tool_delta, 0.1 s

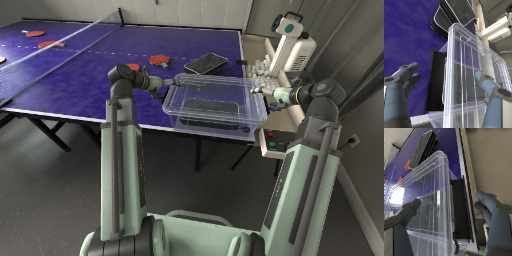R 305 413 534, -32 63 71, 82 56 -13, 105, tips 0 -61 145, 12 60 147, -12 61 146. L -102 414 598, 52 63 58, 82 -56 -12, 105, tips 0 62 146, 12 -61 147, -12 -61 147. Camera 1314, 0 75 66, 100 0 0

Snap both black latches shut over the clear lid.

R490500512503499504501t500500500i500500500m500500500 L489499512496499497500t500500500i500500500m500500499
